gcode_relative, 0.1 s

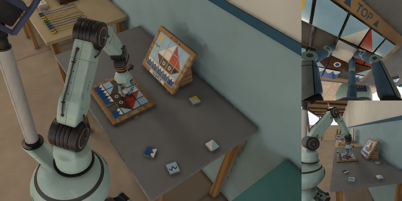R 416 120 41, -6 -16 -99, -34 -92 17, 37, tips 0 -53 147, 11 7 146, -11 7 147. Base. Camera -298 -577 1074, 54 40 -74, 60 -80 1

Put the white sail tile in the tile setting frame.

G91 G1 X0.0 Y0.0 Z0.0 A0.0 B0.0 C0.0 S22.3
